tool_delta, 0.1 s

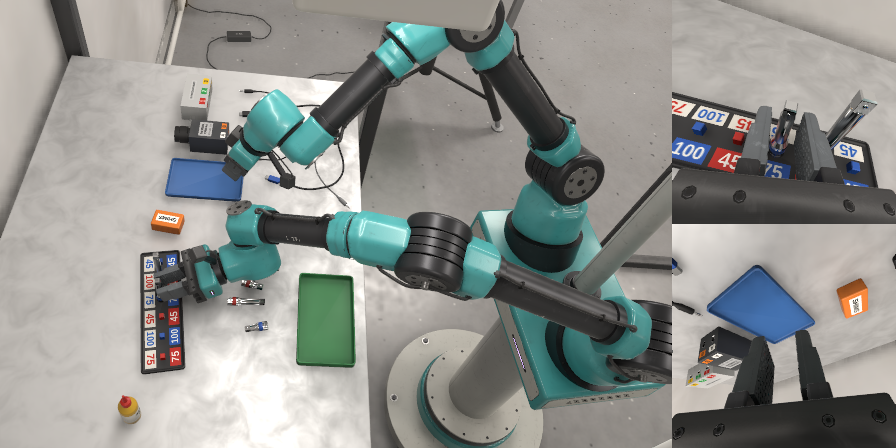R -84 960 818, -39 91 10, -42 -9 -90, 23. L -198 1039 569, -92 24 -31, -32 0 95, 24. Camera 1092, 11 81 58, 99 -13 0

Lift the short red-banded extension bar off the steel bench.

R500500500500500500507 L502499494500500500500
